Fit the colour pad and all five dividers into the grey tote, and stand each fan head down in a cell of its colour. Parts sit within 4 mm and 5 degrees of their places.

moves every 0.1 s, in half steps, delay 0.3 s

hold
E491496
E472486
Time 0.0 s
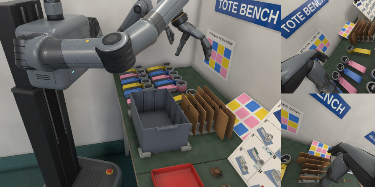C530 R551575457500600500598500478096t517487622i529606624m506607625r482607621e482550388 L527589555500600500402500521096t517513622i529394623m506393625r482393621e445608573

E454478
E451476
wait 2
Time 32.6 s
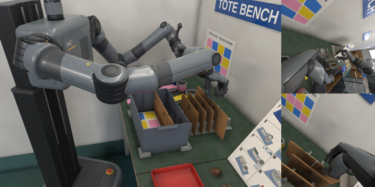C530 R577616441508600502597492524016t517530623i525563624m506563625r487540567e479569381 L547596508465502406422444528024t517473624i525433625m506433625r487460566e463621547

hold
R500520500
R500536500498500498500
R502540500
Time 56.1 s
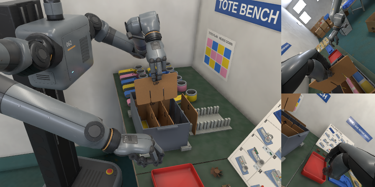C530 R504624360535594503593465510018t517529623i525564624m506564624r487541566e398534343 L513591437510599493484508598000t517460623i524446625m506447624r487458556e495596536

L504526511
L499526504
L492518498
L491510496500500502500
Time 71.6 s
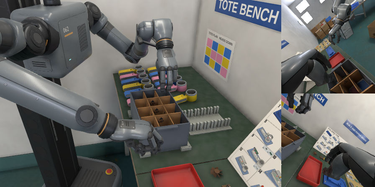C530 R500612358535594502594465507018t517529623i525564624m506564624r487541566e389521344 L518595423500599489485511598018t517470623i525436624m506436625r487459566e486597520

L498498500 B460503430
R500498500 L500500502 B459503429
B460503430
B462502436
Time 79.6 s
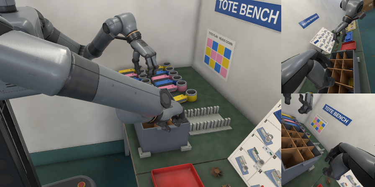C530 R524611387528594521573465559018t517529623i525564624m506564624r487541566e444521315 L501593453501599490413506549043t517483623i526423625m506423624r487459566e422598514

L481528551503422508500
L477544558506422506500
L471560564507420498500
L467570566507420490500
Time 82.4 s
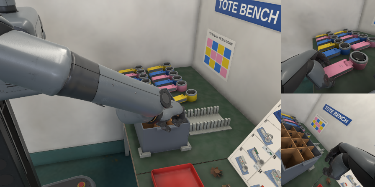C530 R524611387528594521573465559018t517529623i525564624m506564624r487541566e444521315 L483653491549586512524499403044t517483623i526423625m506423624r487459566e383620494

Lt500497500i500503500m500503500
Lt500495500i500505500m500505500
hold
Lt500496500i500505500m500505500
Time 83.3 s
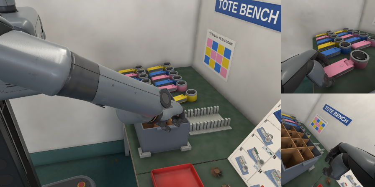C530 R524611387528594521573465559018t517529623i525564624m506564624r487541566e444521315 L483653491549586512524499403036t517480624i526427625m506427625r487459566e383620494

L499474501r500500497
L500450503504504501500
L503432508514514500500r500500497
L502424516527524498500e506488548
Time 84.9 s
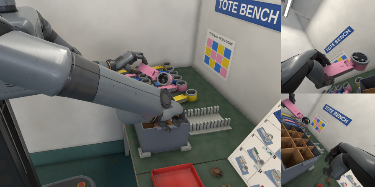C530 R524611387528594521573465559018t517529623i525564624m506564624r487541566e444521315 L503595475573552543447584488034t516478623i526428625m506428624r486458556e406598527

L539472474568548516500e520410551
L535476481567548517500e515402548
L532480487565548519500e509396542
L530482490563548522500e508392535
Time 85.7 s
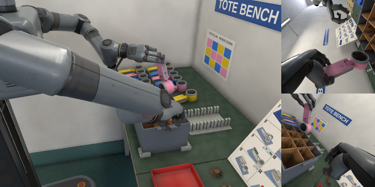C530 R524611387528594521573465559018t517529623i525564624m506564624r487541566e444521315 L519583465589536527462526589034t516478623i526428625m506428625r486458556e416558545

L506500500523520511500
L503500500514512508500
L500498500507506504500
L500498500
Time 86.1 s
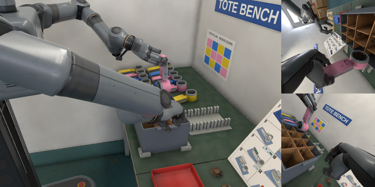C530 R524611387528594521573465559018t517529623i525564624m506564624r487541566e444521315 L521583464590540520478502597034t516478623i526428625m506428625r486458556e418542544

hold
hold
L503506506500498503500
L506516508502494507500
L503522506501496504500
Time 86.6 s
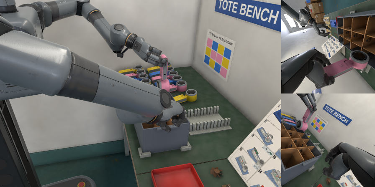C530 R524611387528594521573465559018t517529623i525564624m506564624r487541566e444521315 L521583464590540519479500598034t516478623i526428625m506428625r486458556e419539544

L500528500
L499540499
L499552501
L499564501
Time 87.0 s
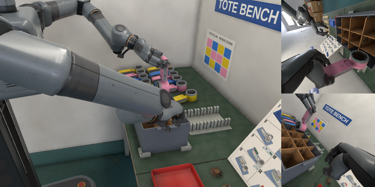C530 R524611387528594521573465559018t517529623i525564624m506564624r487541566e444521315 L522587465588543521477498597034t516478623i526428625m506428625r486458556e420540543

L499568499e501556496
L499568499e501554493
L499562499
L499550499
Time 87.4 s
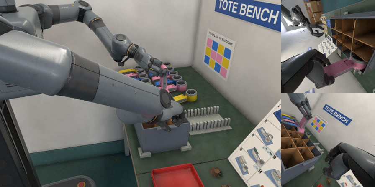C530 R524611387528594521573465559018t517529623i525564624m506564624r487541566e444521315 L522599466588543522477499597034t516478623i526428625m506428625r486458556e420552543

L499536499
L499526499
L499522499
L499514499
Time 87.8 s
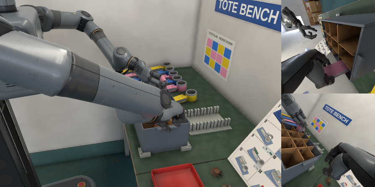C530 R524611387528594521573465559018t517529623i525564624m506564624r487541566e444521315 L522612466588543522477498597034t516478623i526428625m506428625r486458556e420562541

hold
hold
Lt504475493i499513497m500513496
Lt501491498i500504499m500504499
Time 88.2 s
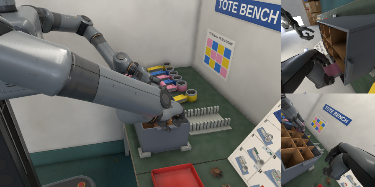C530 R524611387528594521573465559018t517529623i525564624m506564624r487541566e444521315 L522616465588543522477498597034t516478623i526428625m506428625r486458556e419565541

Lt500501500i500499500m500499500
Lt500501500i500499500
Lt500501500i500498500m500498500
Lt500501500i500498500m500498500
Lt500505500i500495500m500495500r500501502
Lr500501505
Lt500503500i500499500m500498500r500501505
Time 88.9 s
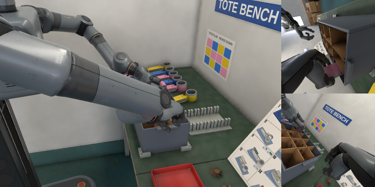C530 R524611387528594521573465559018t517529623i525564624m506564624r487541566e444521315 L522616465588543522477498597040t516481624i526425625m506425625r486458556e419565541

Lt501500500m500501500r500501505
Lr500501505
Lr500501505
L497496500t500499500
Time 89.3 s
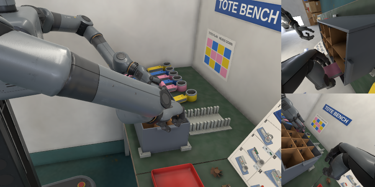C530 R524611387528594521573465559018t517529623i525564624m506564624r487541566e444521315 L522616465588543522477498597046t516485624i526422625m506422625r487459561e419565541

L492476500
L486454500501502501500r500500501
L482438504510510501500
L479434516520518505500
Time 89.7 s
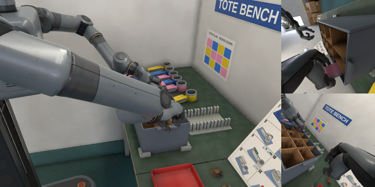C530 R524611387528594521573465559018t517529623i525564624m506564624r487541566e444521315 L521612465588543522477498597045t517484624i526423625m506423625r487460566e419563541

L476452527531528508500
L474472536541538509500
L468488544551548513500
L464496551557554516500
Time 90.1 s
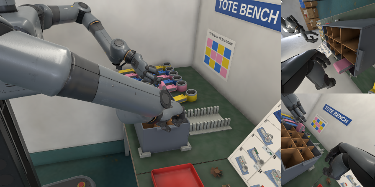C530 R524611387528594521573465559018t517529623i525564624m506564624r487541566e444521315 L516601468589543516490484598045t517484624i526423625m506423625r487460567e418543545

L463498553560556516500
L463496556562556516500
L463496556564556518500e506410439
L464496554565556519500e505444455
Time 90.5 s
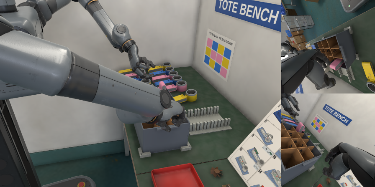C530 R524611387528594521573465559018t517529623i525564624m506564624r487541566e444521315 L509600476588548499530447579045t517484624i526423625m506423625r487460567e416514538

L464500554565556519500e505466469
L465504556564558518500e507482482
L465518553564558518500e515500490
L464538549564558518500e527514493
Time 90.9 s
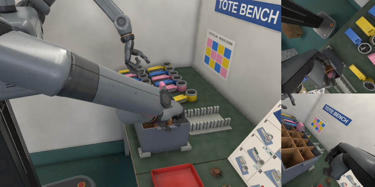C530 R524611387528594521573465559018t517529623i525564624m506564624r487541566e444521315 L499599488577562487563425520045t517484624i526423625m506423625r487460567e416500529

L464566549565558516500e541530492
L465588547565558516500e555548492
L467600546564558515500e562562491
L467604543561558515500e564574489
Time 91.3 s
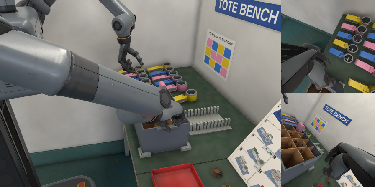C530 R524611387528594521573465559018t517529623i525564624m506564624r487541566e444521315 L490611499564576490566439456045t517484624i526423625m506423625r487460567e421503528

L467598537557552513500e562576482
L471588533551546511500e556572477
L478572526543540508500e546566475
L482560519534532508500e532562487
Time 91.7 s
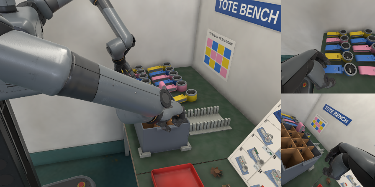C530 R524611387528594521573465559018t517529623i525564624m506564624r487541566e444521315 L483630507554584500547470417045t517484624i526423625m506423625r487460567e433517526

L485544513524522507500e522550488
L489530509517516503500
L494516506510508501500
hold
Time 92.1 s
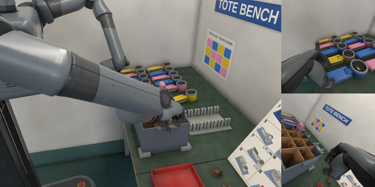C530 R524611387528594521573465559018t517529623i525564624m506564624r487541566e444521315 L479644513550586510526496404045t517484624i526423625m506423625r487460567e440530522

hold
hold
L507510490
L514522480
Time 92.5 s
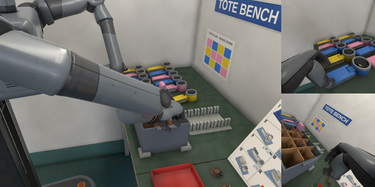C530 R524611387528594521573465559018t517529623i525564624m506564624r487541566e444521315 L478646513550586512523500403045t517484624i526423625m506423625r487460567e442532521

L511530483
L504532493
L500522500500500497500
hold
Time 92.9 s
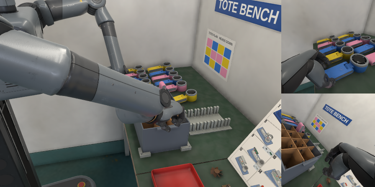C530 R524611387528594521573465559018t517529623i525564624m506564624r487541566e444521315 L480651510549586512523500403045t517484624i526423625m506423625r487460567e444536519

hold
hold
L500502500499500501500t500497500i500503500m500502500
Lt500495500i500505500m500504500
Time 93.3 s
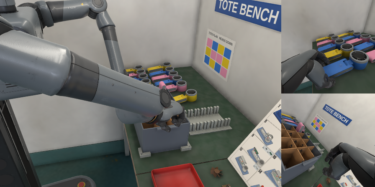C530 R524611387528594521573465559018t517529623i525564624m506564624r487541566e444521315 L480652511551585512523500403044t517484624i526423625m506424624r487460567e445538518

hold
Lt500496500i500505500m500504500
Lt500501500i500501500m500505500
hold
Lm500505500
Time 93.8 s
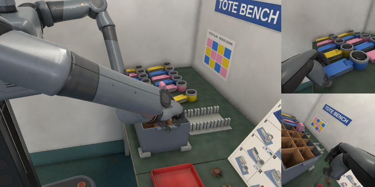C530 R524611387528594521573465559018t517529623i525564624m506564624r487541566e444521315 L480652511550586512523501403038t517480624i526426625m506426624r487460567e445538518

Lt500492499i500504499m500502499
Lt501479496i499510498m500507498r500500497
Lt503468491i499515497m500512496
L499498499t503468490i499517496m500515495r500500497
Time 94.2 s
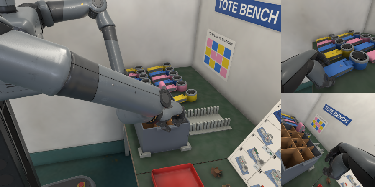C530 R524611387528594521573465559018t517529623i525564624m506564624r487541566e444521315 L480652511550586512523501403039t517482624i526427625m506427625r487460567e445538518

L499476499t504468490i499518496m500516495r500500497
L500452497497498500500t503472492i499517496m500515496r500500497
L501444490483494500500t503478494i499513497m500511497r500500497
L501448482469488500500t503477494r500500497
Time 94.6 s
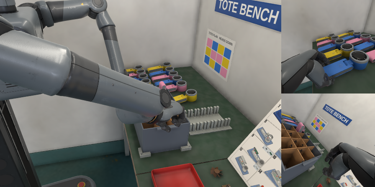C530 R524611387528594521573465559018t517529623i525564624m506564624r487541566e444521315 L480652511550586512523500403034t516478623i526427625m506427624r487460564e444537518

L501446470456476499500t504474492i499514496m500512496
L502438460446466498500t504470491i499516496m500513496r500499497
L505426452438458498500t504467489i499518495m500515495
L508418443435450498500
